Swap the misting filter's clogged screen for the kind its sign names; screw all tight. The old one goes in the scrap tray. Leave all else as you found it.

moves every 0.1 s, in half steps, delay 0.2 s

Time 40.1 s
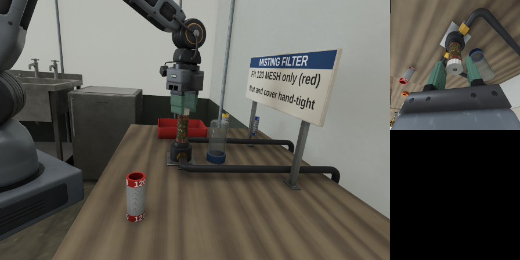C516 R496532398500600500568500573043e426448364

R500502500500624502500
R500502500500624500500
R500500500498622500500
R500500500500622500500
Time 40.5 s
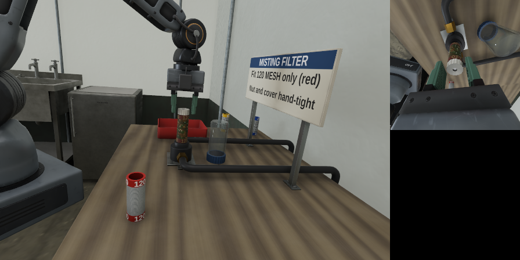C516 R496532398500600500598500481043e426448364

R500500500500624500500
R500500500500624500500
R500500500500624500500
R500500500500624502500
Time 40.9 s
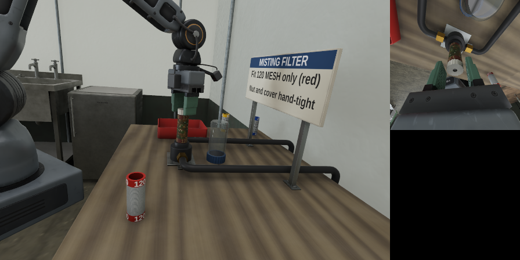C516 R496532398500600500556500417043e426448364

R500500500500624502500
R500500500500624500500
R500502500500624500500
R500500500500620500478
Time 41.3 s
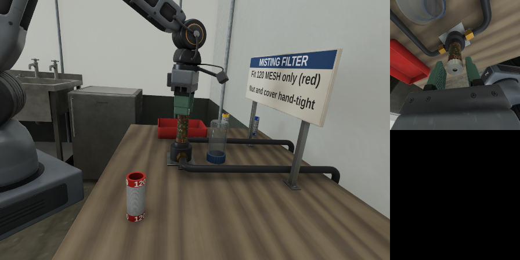C516 R496532398500600500460500408043e426448364

R500500500500582500500
R500500500500536500500
hold
hold
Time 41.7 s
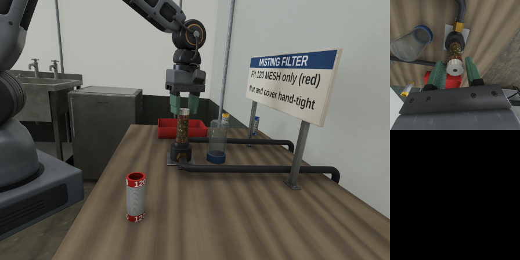C516 R496532398500600500410500456039e426448364

hold
R500500500500496500500
R500498500500460500500
R500496500500412500500
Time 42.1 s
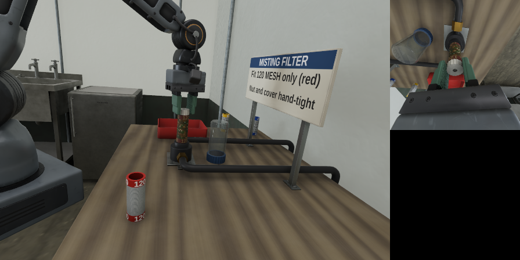C516 R496532398500600500410500457031e426448364

R500496500500384500500
R500496500500376500500
R500496500500376500500
R500496500500376500500
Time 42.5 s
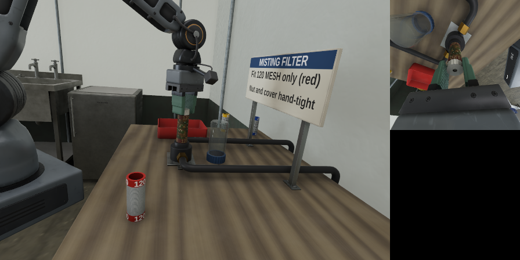C516 R496532398500600500443500418031e426448364

R500496500500376500500
R500496500502376500500
R500496500502376500500
R500496500502376500500
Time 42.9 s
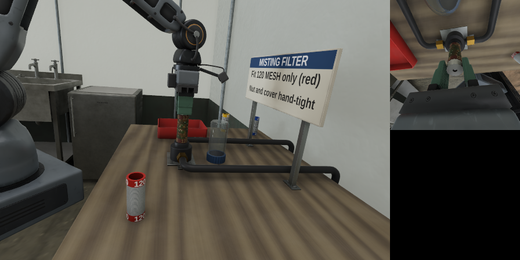C516 R495532398500600500540500408031e426448364

R500496500502376500500
R500496500502376500500
R500496500502376500500
R500496500502378500500
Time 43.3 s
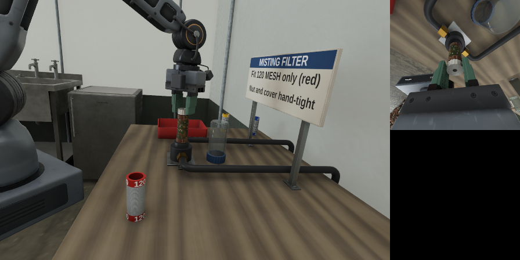C516 R496532398500600499593500463031e426448364

R500496500502378500500
R500496500502376500500
R500496500502376502500
R500496500502376502500
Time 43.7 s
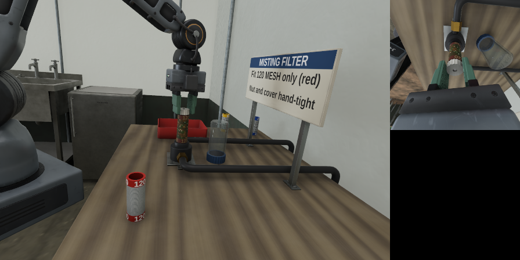C516 R496532398500600499581500558031e426448364

R500496500502376500500
R500496500502380500500
R500496500502416500500
R500496500502462500500
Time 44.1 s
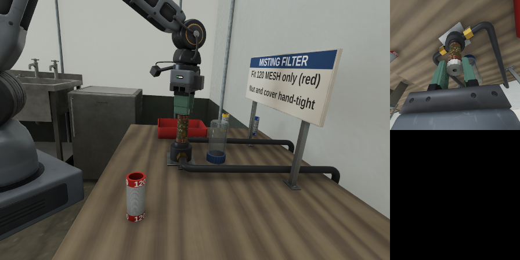C516 R496532398500600499505501600031e426448364

hold
hold
R500500500500500500500
hold
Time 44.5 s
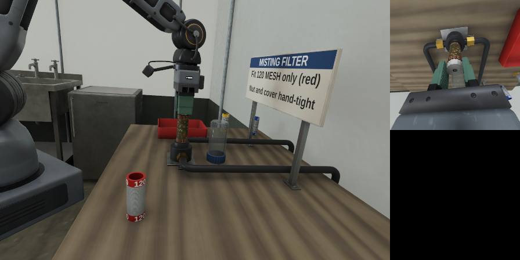C516 R496532398500600499478501598031e426448364

hold
hold
R500500500500500500512
hold
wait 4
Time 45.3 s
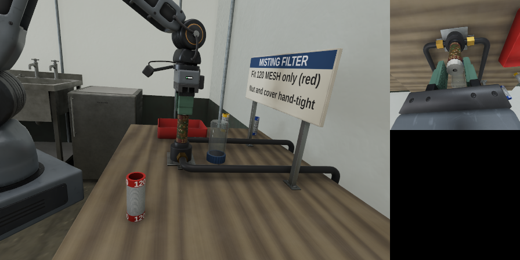C516 R496532398500600499478501598043e426448364

hold
R500498500500532500500
R500496500500580500500
R500496500500614500500
R500498500500622500500
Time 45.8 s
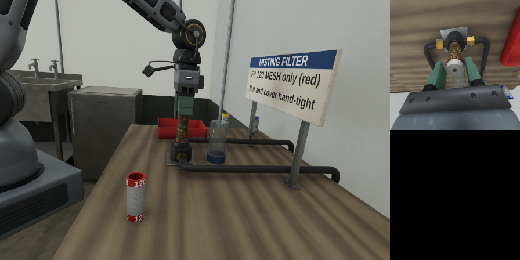C516 R496532398500600499494501600043e426448364

R500500500500624500500
R500502500500624500500
R500502500500624500500
R500500500500624500500
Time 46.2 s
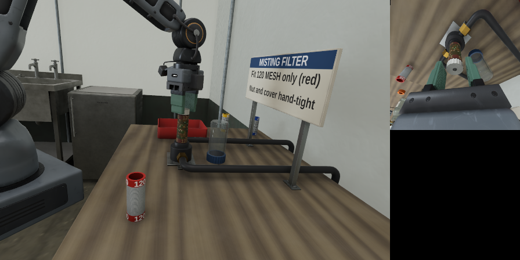C516 R496532398500600500565500576043e426448364

R500500500500624500500
R500500500500624500500
R500500500500624502500
R500500500500624502500
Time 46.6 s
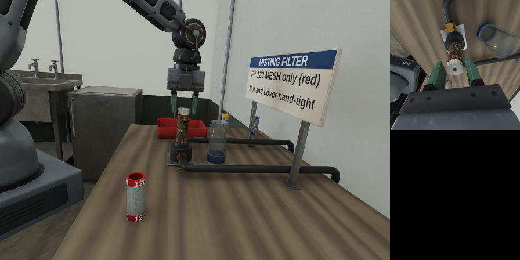C516 R496532398500600500599500485043e426448364

R500500500500624500500
R500500500500622500500
R500500500500622500500
R500502500500624500500
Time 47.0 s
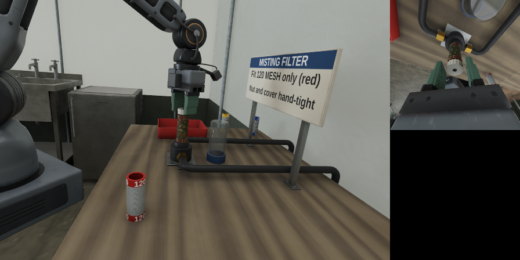C516 R496532398500600500550500414043e426448364

R500502500500624500500
R500500500500624500500
R500500500500624502500
R500500500500624502478
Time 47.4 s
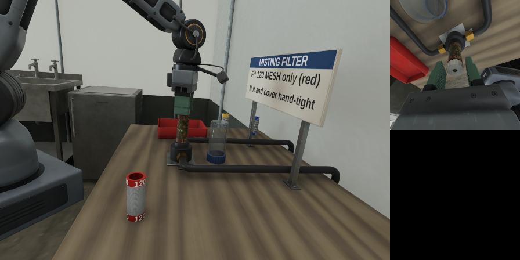C516 R496532398500600500475500403043e426448364

R500500500500592500500
R500500500498544500500
hold
hold
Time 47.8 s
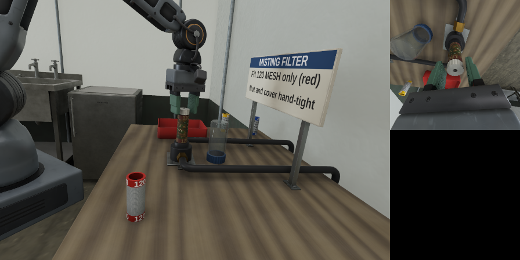C516 R496532398500600500412500452043e426448364

hold
hold
R500498500502468500500
R500496500502420500500
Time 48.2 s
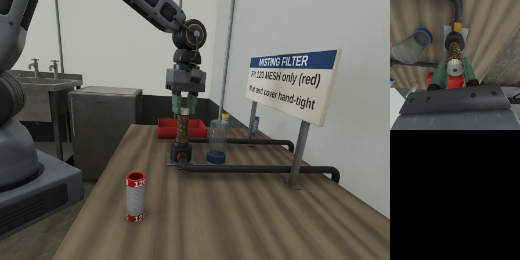C516 R496532398500600499410499457032e426448364

R500494500502388498500
R500494500502378498500
R500494500502378500500
R500494500502376500500
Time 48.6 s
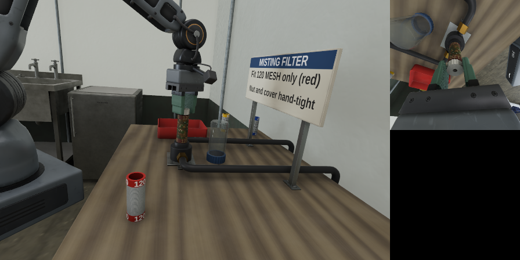C516 R496532398500600500440500420032e426448364

R500494500502376500500
R500494500502376500500
R500494500502376500500
R500494500502376500500
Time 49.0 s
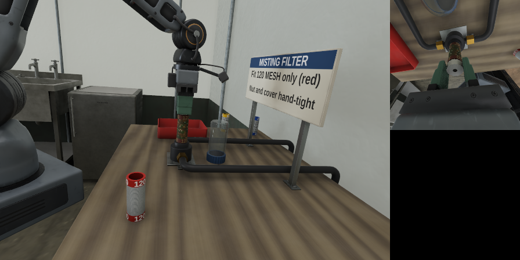C516 R496532398500600499535499406032e426448364

R500496500502376500500
R500496500502376500500
R500494500502376502500
R500494500502376502500
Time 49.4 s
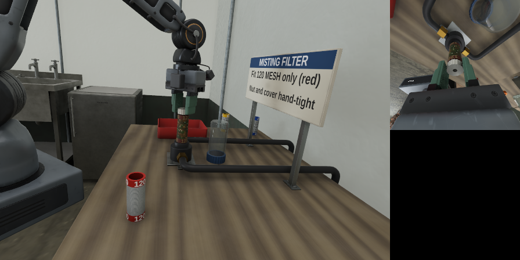C516 R496532398500600499595499469032e426448364

R500496500502378502500
R500496500500376500500
R500496500500376500500
R500496500500376500500
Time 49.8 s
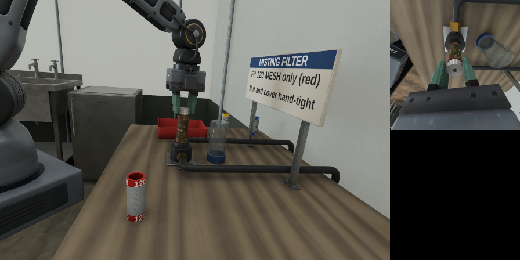C516 R496532398500600500589500545032e426448364

R500496500500376500500
R500496500500376500500
R500496500500408500500
R500496500500456500500
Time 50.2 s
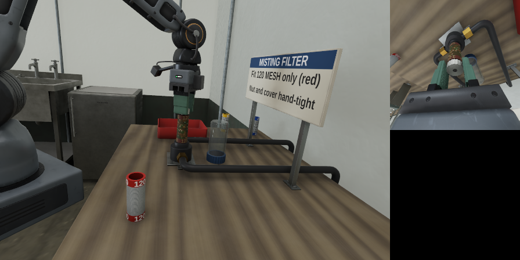C516 R496532398500600500509500600032e426448364

hold
R500496500500498500500
hold
R500500500
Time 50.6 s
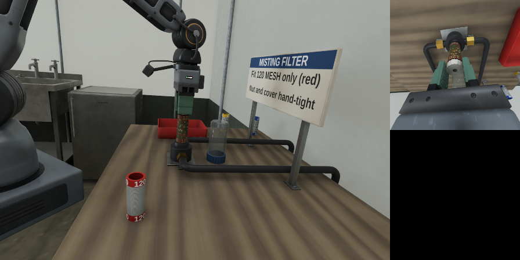C516 R496532398500600500479500598032e426448364

hold
hold
hold
hold
R500500500500500500511
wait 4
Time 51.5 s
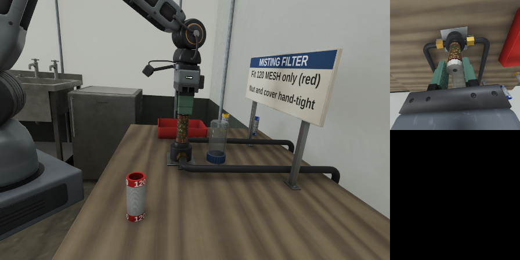C516 R496532398500600500478500598037e426448364

hold
R500498500500522500500
R500496500500570500500
R500496500500608500500
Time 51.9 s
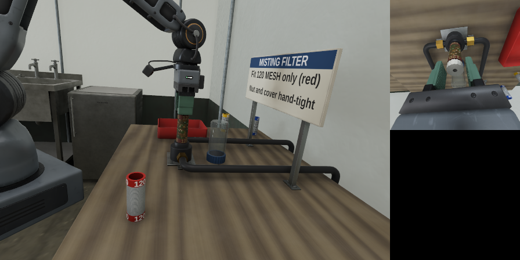C516 R496532398500600500480500598043e426448364

R500498500500622500500
R500500500500624500500
R500500500500624500500
R500500500500624502500
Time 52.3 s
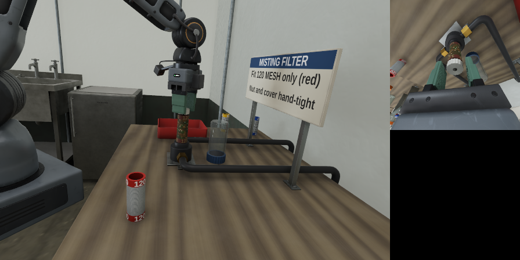C516 R496531398500600500562500579043e426448364

R500500500500622502500
R500502500500624500500
R500502500498624500500
R500500500498624500500
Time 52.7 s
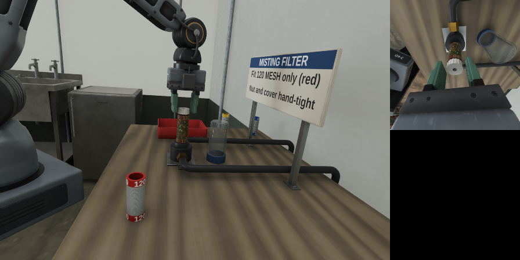C516 R496531398500600500599500513043e426448364

R500500500500624500500
R500500500500624500500
R500500500500624500500
R500500500500622500500
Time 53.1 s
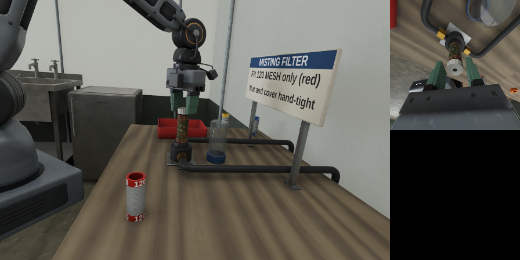C516 R495532398500600500563500423043e426448364

R500500500500622500500
R500500500500624500500
R500502500500624500500
R500502500500624500500
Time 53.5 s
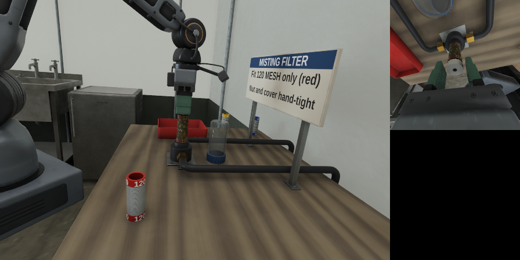C516 R496532398500600500491500400043e426448364

R500500500500624500500
R500500500500602500478
R500500500500554500500
hold
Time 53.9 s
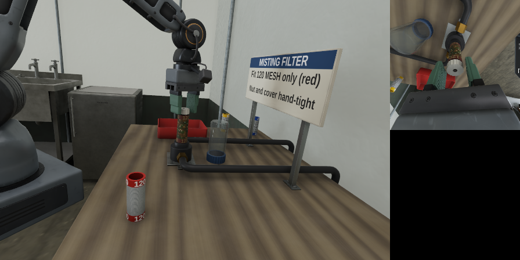C516 R496532398500600500417500444043e426448364

hold
hold
hold
R500498500500478500500
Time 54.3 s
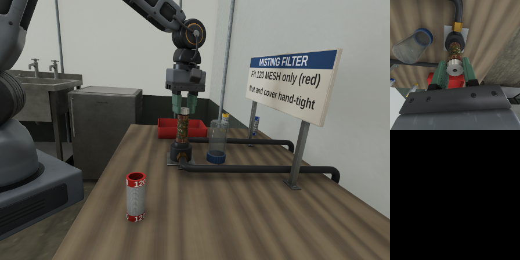C516 R496532398500600500410500456031e426448364

R500496500502432500500
R500494500502394500500
R500494500500378500500
R500494500500376500500
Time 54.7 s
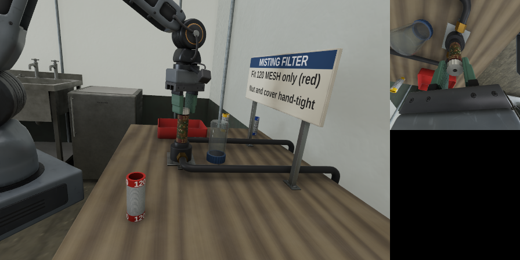C516 R496532398500600500436500423031e426448364

R500494500500376500500
R500494500500376500500
R500494500502376500500
R500494500502376500500
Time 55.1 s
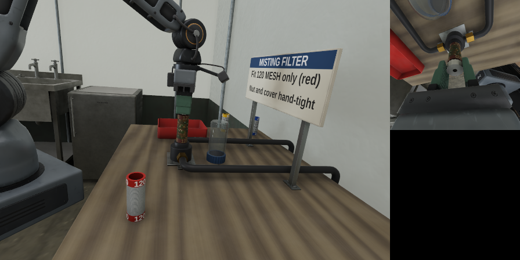C516 R496532398500600500520500402031e426448364

R500494500500376500500
R500494500502376500500
R500494500502376500500
R500494500502376500500
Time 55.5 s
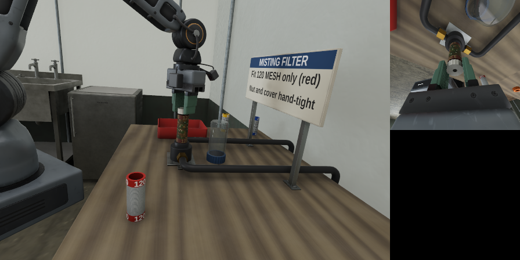C516 R496532398500600500589500455031e426448364

R500494500502376500500
R500494500502376500500
R500494500500376500500
R500494500500376500500
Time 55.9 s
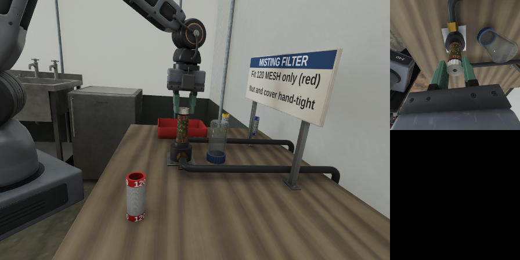C516 R496532398500600500591500541031e426448364

R500494500502378500500
R500494500500376500500
R500494500500376500500
R500500500500398500500
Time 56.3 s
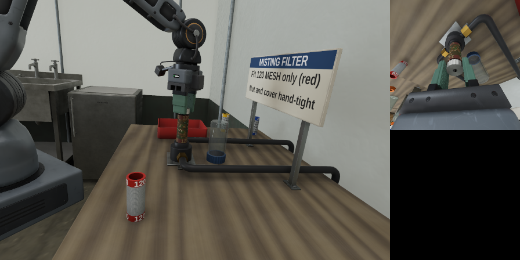C516 R496531398500600500525500597031e426448364

R500502500500446500500
hold
hold
R498480500500516500500
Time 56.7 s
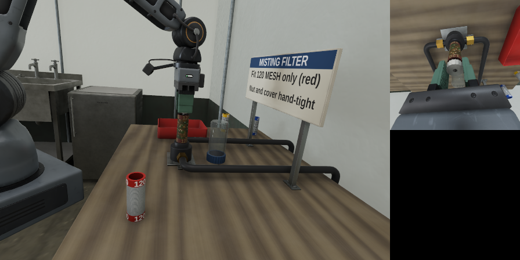C516 R496531398500600500479500598031e426448364

R494460503500532500500
R479462512500556500500
R464478524500576502500
R447490534500594502500
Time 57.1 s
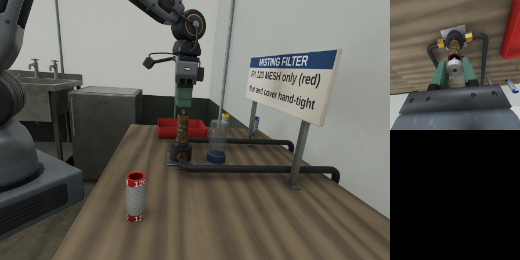C516 R494525399501600500501500600031e423447363

R438496539500608500500
R438512539500614500500
R444528536500616502500
R455548529500616502500
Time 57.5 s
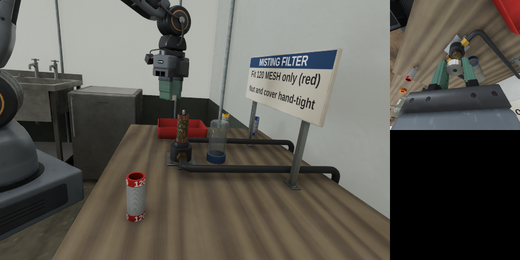C516 R482525407501600500568500573031e416446362

R466562522500616500500
R477572515500616500500
R483576510500618500500
R489576507500618500500
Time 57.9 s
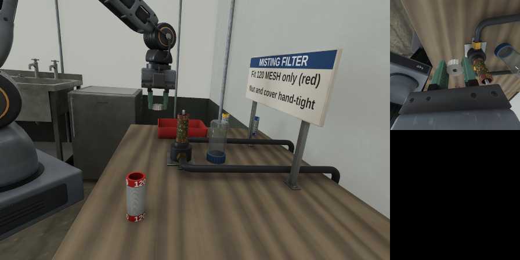C516 R475535412500600500600500508031e416446364

R492576505500616500500
R494576503500614500500
R496574500500608500500
R498562500500588500500
